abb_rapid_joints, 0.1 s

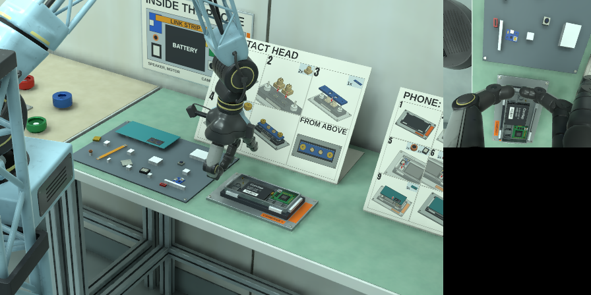R joints 34 43 -2 115 19 24 -41, 553 -316 55, 6 10 -99, 98 -21 4, 8, tips 0 -17 158, 30 124 158, 0 14 160, -30 124 158. Torso joints 573. Camera -920 -647 975, 85 19 -49, 24 -97 3
MoveAbsJ [34.5,43.3,-1.5,114.7,19.3,23.6,-41.1], vmax, fine, tool0;
g_MoveTo 7.8;
Set_thumb [0.0,-17.0,158.2];
Set_index [30.3,123.8,157.9];
Set_middle [0.0,14.1,160.1];
Set_ring [-30.3,123.9,157.8];
Set_torso [573.0];

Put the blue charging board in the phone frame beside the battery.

MoveAbsJ [36.4,43.7,3.3,114.5,12.7,25.6,-52.3], vmax, fine, tool0;
g_MoveTo 7.7;
Set_thumb [0.0,-16.5,158.4];
Set_index [30.3,124.9,157.2];
Set_middle [0.0,14.5,160.3];
Set_ring [-30.3,125.9,156.3];
